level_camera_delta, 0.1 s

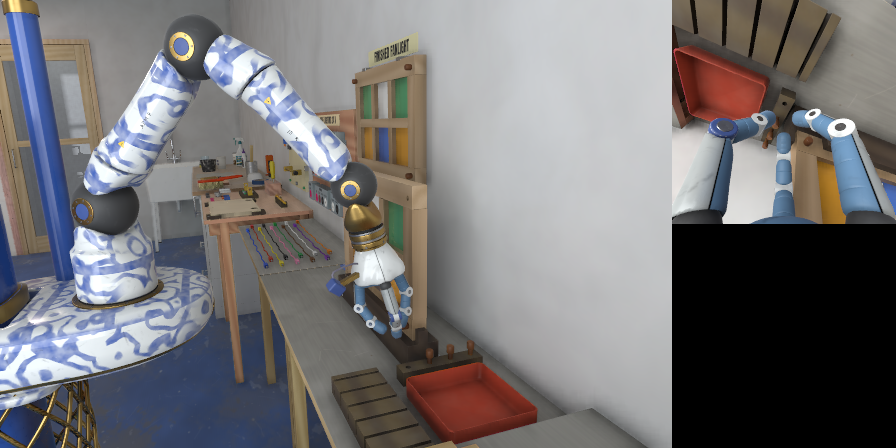R 82 349 730, 23 97 2, -15 2 99, 23, tips 0 -19 146, 17 10 146, -17 9 147. Base. Camera 1263, -1 22 97, 100 4 0

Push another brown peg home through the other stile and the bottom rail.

R501497495508510516501t500501500i499500500m500500500 B500500500
